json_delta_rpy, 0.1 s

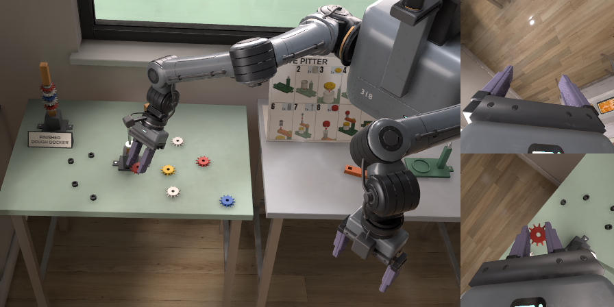R 548 -462 141, 52 4 -85, 8 -100 0, 32. L 593 245 461, 0 0 -100, 0 100 0, 94. Base. Camera 1263 458 1390, -54 -44 -72, -69 72 7

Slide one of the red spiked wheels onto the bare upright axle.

{"right": {"position": {"x": -5.3, "y": -10.9, "z": 13.8}, "rotation": {"roll": 0.0, "pitch": 0.2, "yaw": -4.0}, "grip": 0.27}}
